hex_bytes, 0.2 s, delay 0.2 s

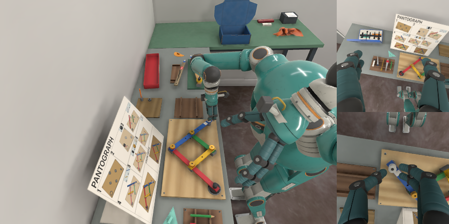R 161 731 752, 3 100 -2, 12 -2 -99, 26, tips 0 -22 145, 12 21 146, -12 21 147. L 121 374 279, -68 73 1, -5 -6 100, 126, tips 0 75 145, 12 -74 147, -12 -74 147. Base. Camera 809, -4 68 73, 100 6 0

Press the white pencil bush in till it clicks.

80085781E800800800CB9800800800800800800800800800800800800800800800000800800800800800800800800800800800800
